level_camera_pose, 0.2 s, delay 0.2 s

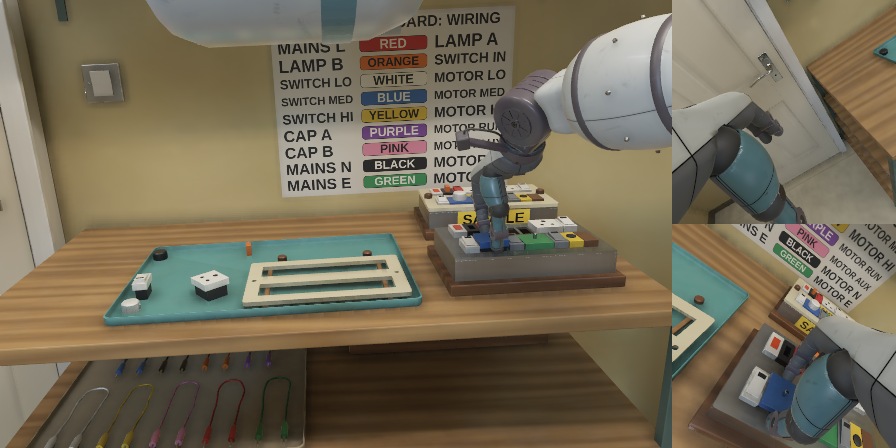R 249 312 905, 2 100 1, -3 -1 100, 27, tips 21 25 153, 22 90 155, 9 56 78. L -793 106 670, 0 100 0, 3 0 -100, 119, tips 21 14 152, 30 -130 154, 6 -130 154. Base. Camera 396, -1 30 95, 100 4 0
R562578476502600501497499600027t500500500i500500500m500500500 L302526418500600500503500400119t500500500i500500500m500500500 B500500500

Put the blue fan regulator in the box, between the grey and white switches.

R562573476502600501497499600036t500494500i499507500m500499505
